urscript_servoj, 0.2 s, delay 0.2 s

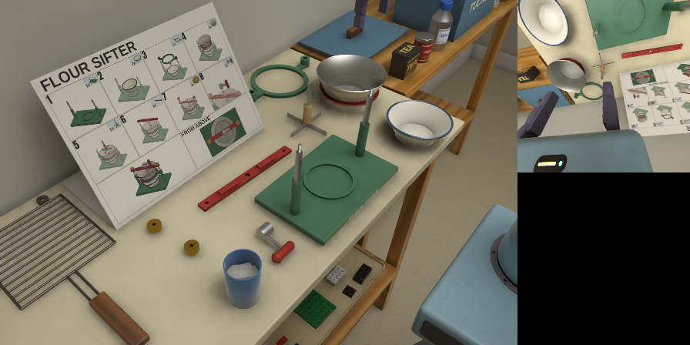R joints 6 11 5 95 -27 88 -26, 494 -14 1136, 0 0 -100, 1 100 0, 72. Torso joints 478. Camera 101 701 1509, 49 -55 -68, -75 -66 0
servoj([0.1067, 0.1856, 0.0883, 1.6658, -0.4661, 1.5369, -0.4584])
rq_move(1)
set_torso([0.478])

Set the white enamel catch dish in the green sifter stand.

servoj([0.1530, 0.2474, 0.0049, 1.6986, -0.3977, 1.5292, -0.2063])
rq_move(186)
